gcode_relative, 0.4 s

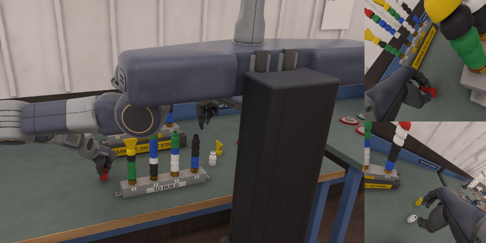R 513 -133 1043, 3 -6 -100, 76 -64 7, 33, tips 15 23 124, 24 70 125, 6 70 125, -10 41 66, -22 40 59. L 526 263 895, 18 4 -98, -78 62 -12, 11, tips 15 -31 124, 24 -56 125, 6 -58 125, -10 -40 63, -21 -39 57. Base. Camera -546 363 1555, 86 -33 -40, -35 -94 2

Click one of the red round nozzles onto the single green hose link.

T1 G91 G1 X44.9 Y-75.7 Z-50.7 A1.3 B-0.4 C-31.6 S32.8
T1 M100 (little) 0.9 -1.1 0.2
T2 G91 G1 X3.6 Y-16.9 Z83.9 A0.0 B0.0 C1.4 S0.0
T2 M100 (thumb) 0.0 -1.2 -0.5
T2 M100 (index) -0.9 1.2 0.0
T2 M100 (middle) -0.1 1.0 -0.2
T2 M100 (ring) 0.1 0.1 -2.8
T2 M100 (little) -0.1 -0.6 -2.4
